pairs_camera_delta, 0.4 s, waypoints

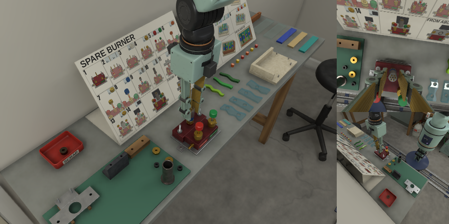R 72 -9 900, 0 69 73, 67 -54 51, 34. Camera 753, 0 -69 -73

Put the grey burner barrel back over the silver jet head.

position x=-3 y=-29 z=-44
